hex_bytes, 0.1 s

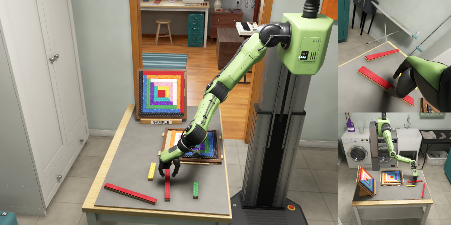R -1 881 1088, -4 100 0, -100 -4 -1, 17, tips 15 25 124, 15 70 126, 6 43 74, -10 40 66. Base. Camera 946, 0 47 88, 100 0 0

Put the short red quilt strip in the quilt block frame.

7F98057FE800800800D3E8008008008008008008008008008008008007F98007FB
